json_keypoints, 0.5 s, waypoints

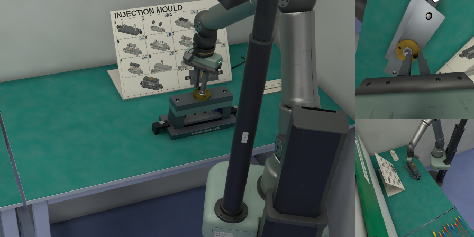R 383 277 140, 0 0 -100, 41 91 0, 16. Base. Camera -1151 245 1173, 79 5 -61, 11 -99 7
{"arm": {"points": [383.3, 277.0, 260.2, 376.1, 260.4, 140.2, 390.6, 293.0, 140.1]}, "base": [0.0, 0.0, 0.000]}

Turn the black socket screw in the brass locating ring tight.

{"arm": {"points": [383.4, 277.4, 260.1, 374.1, 273.5, 140.1, 392.6, 281.0, 140.1]}}
